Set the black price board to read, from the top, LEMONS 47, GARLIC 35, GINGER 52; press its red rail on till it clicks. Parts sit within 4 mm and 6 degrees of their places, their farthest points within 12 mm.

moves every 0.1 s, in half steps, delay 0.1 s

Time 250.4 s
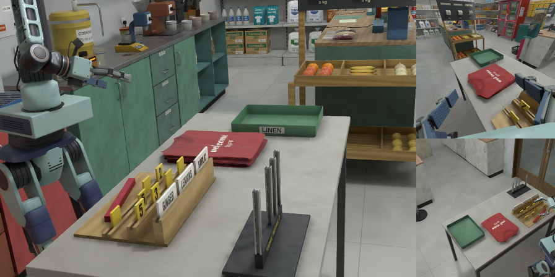C519 R418588655572544554568475431138e350489668

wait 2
B499502500
B499504500
B498507500
B497509500
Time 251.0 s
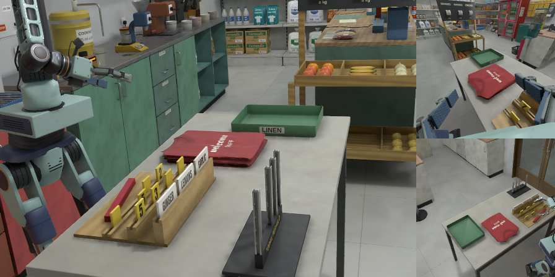C519 R419588656572544554568475431138e350489670

B496510500
B496512500
B495514501
B495516501
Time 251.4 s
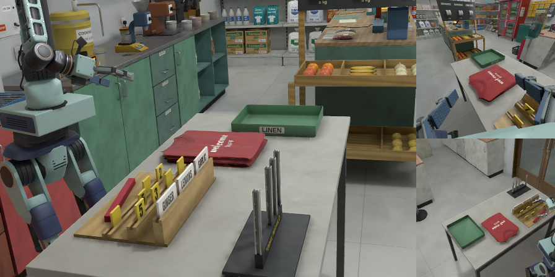C519 R420588662572544554568475431138e352489675

B494518500
B493520500
B493521500
B492523500
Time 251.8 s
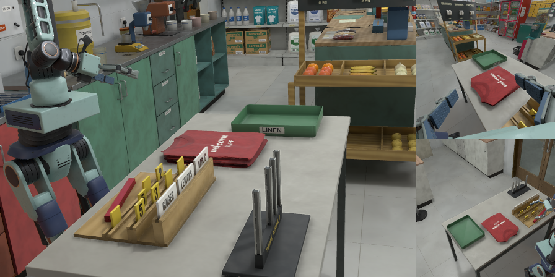C519 R423588670572544554568475431138e354489684

B492525501
B491526501
B491528500
B490529500
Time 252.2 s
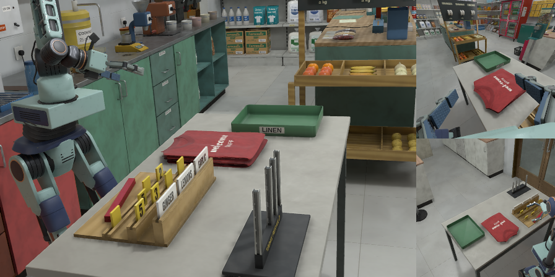C519 R426588682571544554568475431138e357489695

B490531501
B489532501
B489533501
B488534500
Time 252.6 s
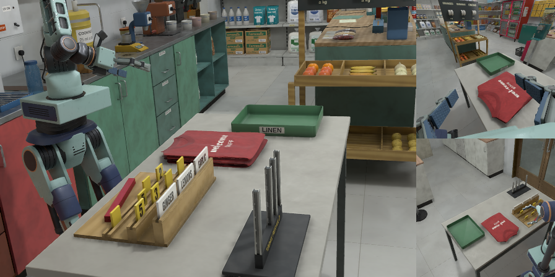C519 R430588696571544555568475431138e361489709

B488536500
B488536501
B487537501
B487538501
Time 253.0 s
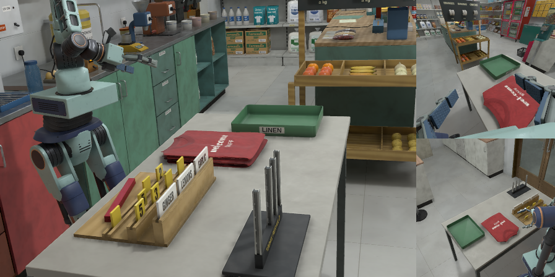C519 R435588713571544555568475431138e366489726

B487539501
B487539501
B486540500
B486540500
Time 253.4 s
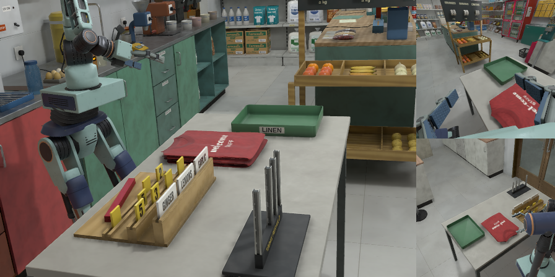C519 R440588730571544555568475431138e371489743

B486540501
B487540501
B487541501
B487541501
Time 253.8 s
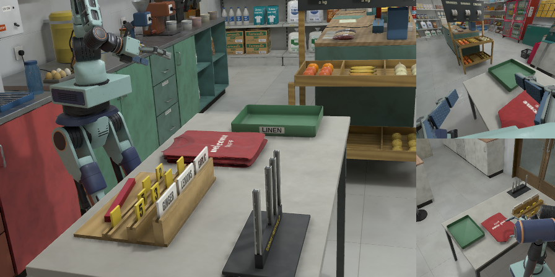C519 R445588749571544555568475431138e376489761

B486540501
B486540500
B487539500
B487539501
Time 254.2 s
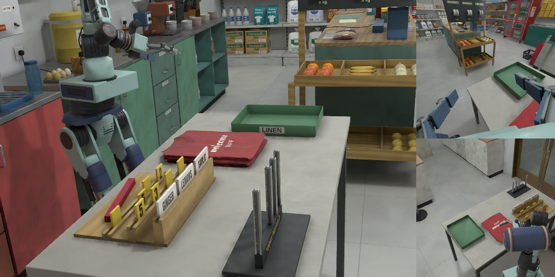C519 R450588767571544555569475432138e381489779

B487538501
B487538501
B487537500
B488536500
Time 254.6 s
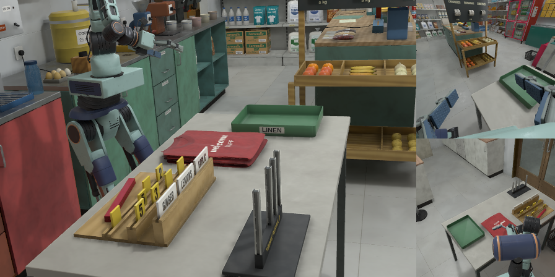C519 R454588784571544555569475432138e385489796

B488535501
B488534501
B489533501
B490532500
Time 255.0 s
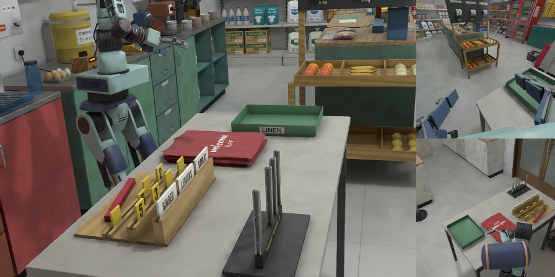C519 R458588800571544555569475432138e390489812

B490531500
B490529501
B490527501
B491526500
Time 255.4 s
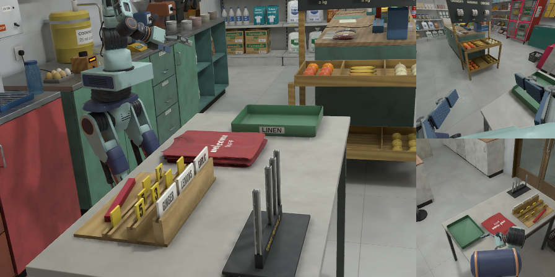C519 R462588813571544556569475432138e393489825

B492525500
B493523501
B493521501
B493519500
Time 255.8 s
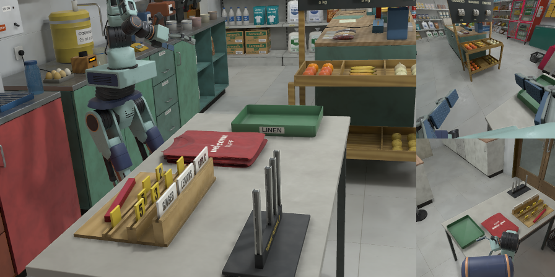C519 R465588823570544556569475432138e396489835

B494517500
B495515500
B495514500
B496512500
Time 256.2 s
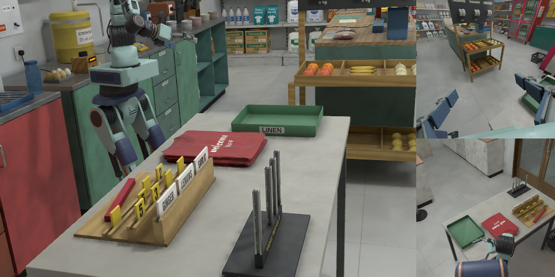C519 R467588830570544556569475432138e398489842

B497510500
B498508500
B498505501
B498503501
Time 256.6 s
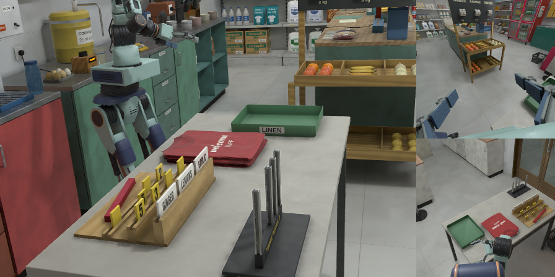C519 R468588834570544556569475432138e399489846

hold
hold
hold
hold
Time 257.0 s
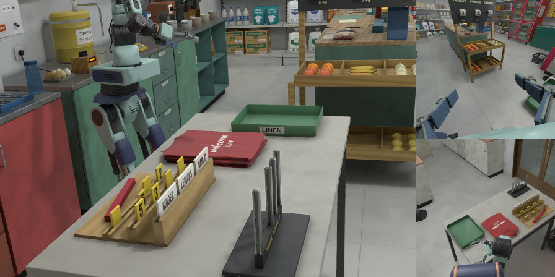C519 R468588834570544556569475432138e399489846

B500501499
B500503498
B501505497
B501507495
B502508494
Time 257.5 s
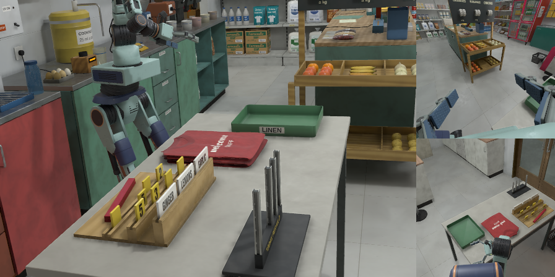C519 R468588835571544555569475432138e400489848

B502509493
B502511492
B502512491
B503514490
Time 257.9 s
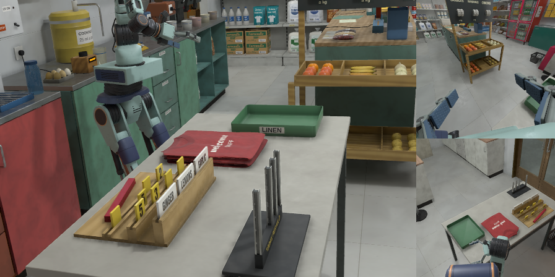C519 R471588836572544554567475430138e403489851

B504516488
B504517487
B504518486
B504520485
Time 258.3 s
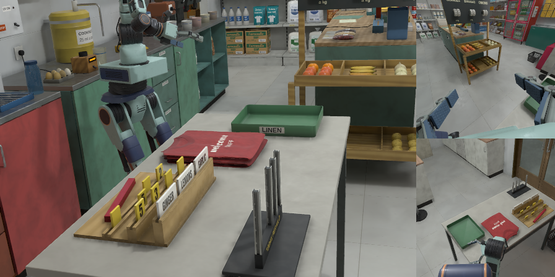C519 R475588838574544551565475428138e407489855

B504522484
B504523483
B505524482
B506525481
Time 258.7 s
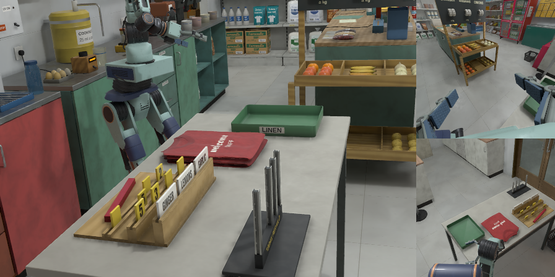C519 R480588841576544547561475425138e414489861

B506526480
B506527479
B506529478
B506530477
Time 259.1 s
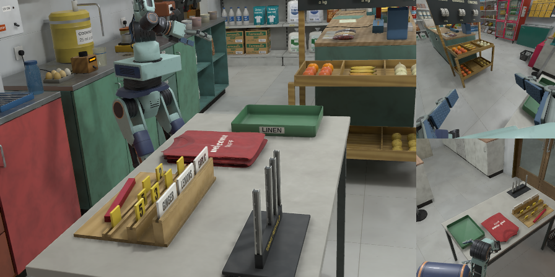C519 R486588843579544542556475421138e422489868

B507531477
B507532476
B507533475
B507535474
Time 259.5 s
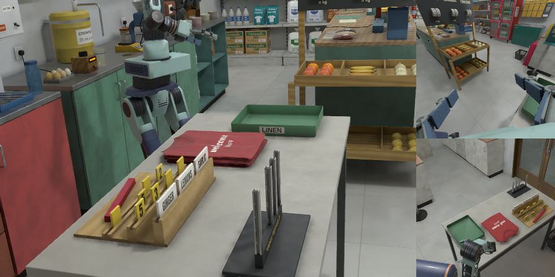C519 R494588845582544536550475417138e432489875

B508535474
B508536473
B508536472
B508537472
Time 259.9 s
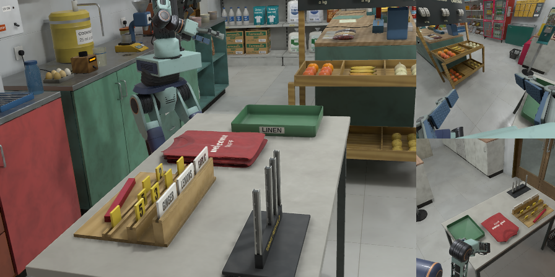C519 R503588848585544530543475413138e444489882

B509538472
B509539471
B509539471
B508539470
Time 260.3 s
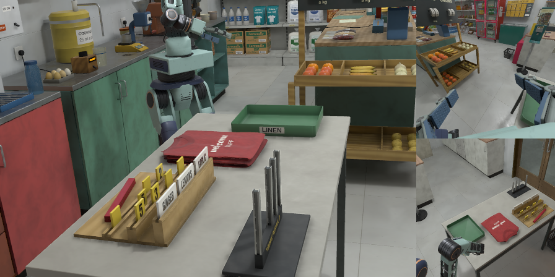C519 R514588849587544522535475410138e457489889

B508539470
B509540470
B509540470
B509540470
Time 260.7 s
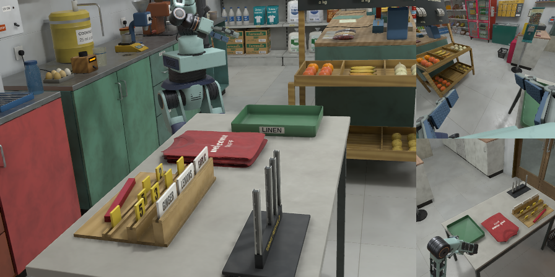C519 R524588850589544514527475407138e472489895

B509540469
B509541469
B509541469
B509541469
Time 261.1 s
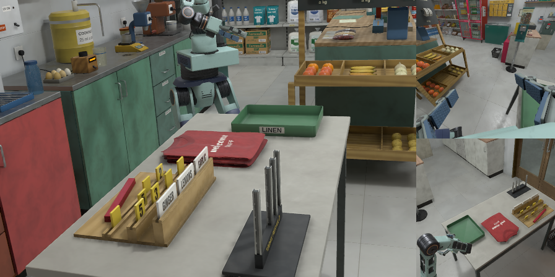C519 R534588849590544506518475405138e487489899

B509541469
B509540470
B509540470
B509540470
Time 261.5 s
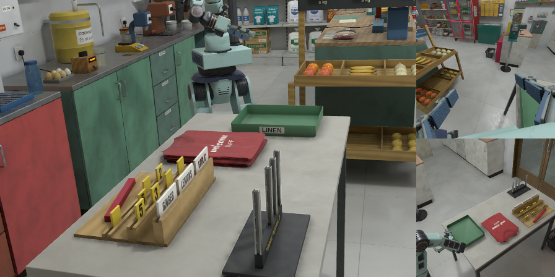C519 R545588848590544497509475404138e502489902

B509539470
B509538471
B509538472
B508538472
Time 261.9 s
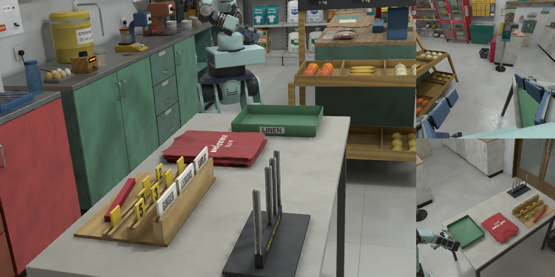C519 R555588845589544489500475403138e517489903

B508537472
B508536472
B508536473
B508535474
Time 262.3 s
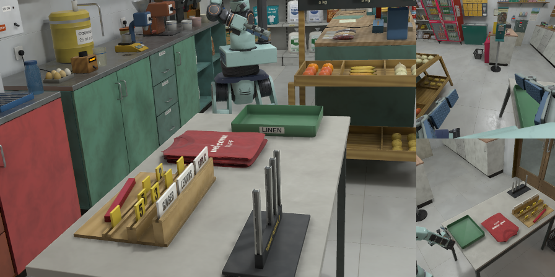C519 R564588842588544481492475403138e531489903

B507534475
B507533475
B507532476
B507530477
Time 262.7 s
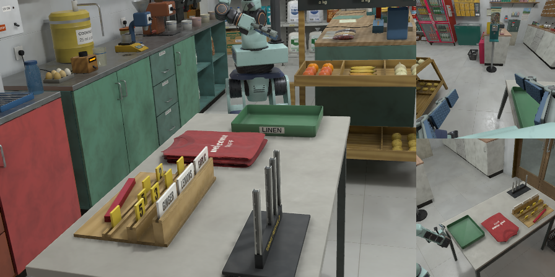C519 R573588839586544475485475404138e544489902

B506529478
B506529478
B506528479
B506526480
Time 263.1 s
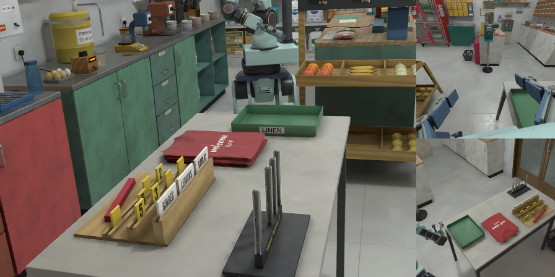C519 R580588835584544469478475406138e555489900

B505525481
B505523483
B505522484
B504521484
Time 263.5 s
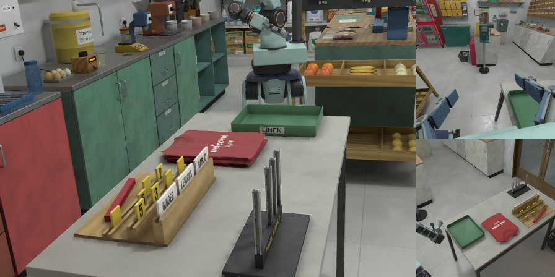C519 R585588832582544464473475407138e564489898

B504520485
B504518486
B503516488
B503515489
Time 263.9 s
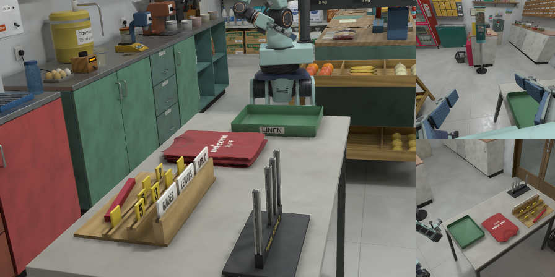C519 R589588829581544461469475408138e571489896

B503514490
B502512491
B502510492
B502509493
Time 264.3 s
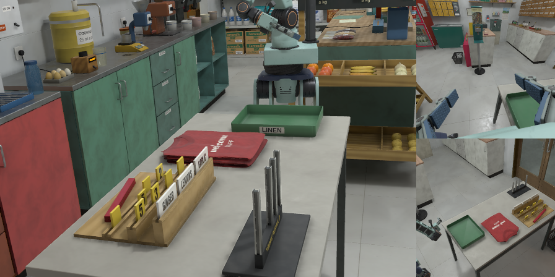C519 R592588827579544458466475409138e575489895

B502507495
B501505496
B500504497
hold
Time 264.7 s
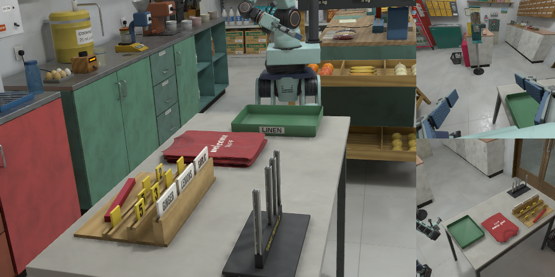C519 R593588826579544457465475410138e578489894

hold
B501501499
B501503498
B501505497
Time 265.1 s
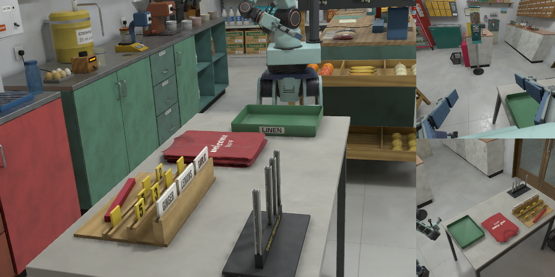C519 R594588826579544457464475410138e578489894

B501506496
B501507494
B501509493
B501510492
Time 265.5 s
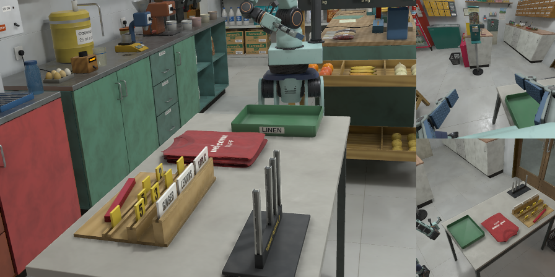C519 R595588825578544456463475410138e581489893

B502512492
B502513490
B502515489
B502516488
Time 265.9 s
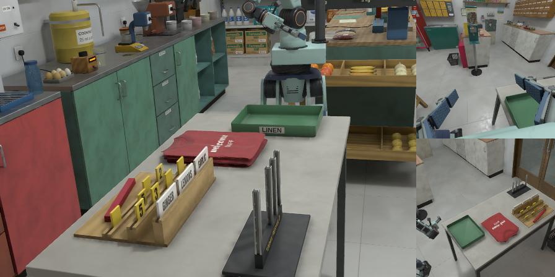C519 R598588823577544453461475411138e586489892

B503518487
B503519486
B503520485
B503522484
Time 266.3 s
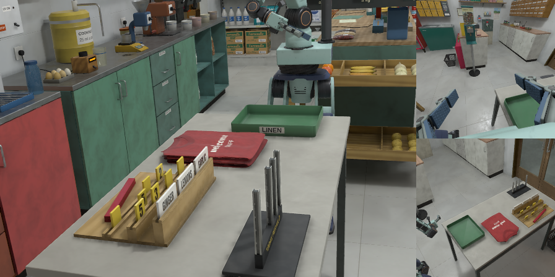C519 R601588821575544450457475413138e592489890

B504523483
B504524482
B504525481
B504527480
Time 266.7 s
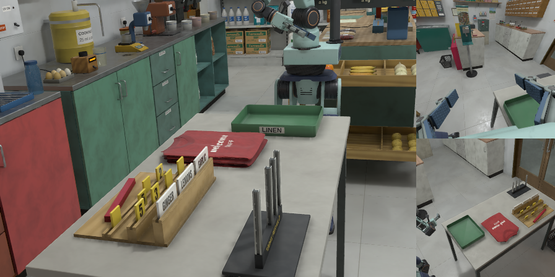C519 R606588817572544446452475416138e601489886

B505528479
B505529479
B505530478
B505531477
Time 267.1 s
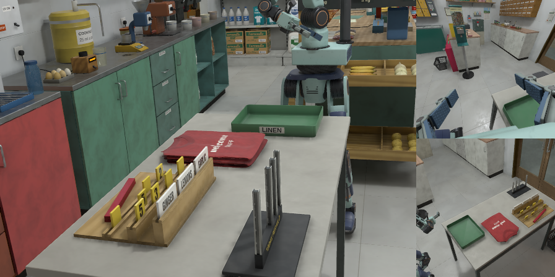C519 R611588812569544442447475419138e611489881

B505532476
B505533476
B505534475
B506535474
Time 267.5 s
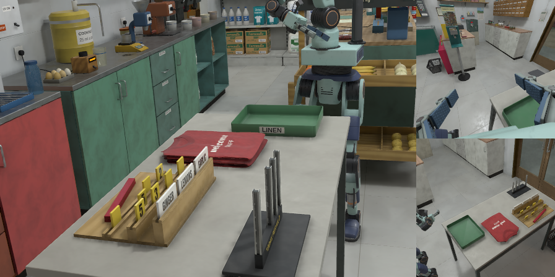C519 R617588806564544437441475423138e622489875

B506536473
B506537473
B506537473
B506537472
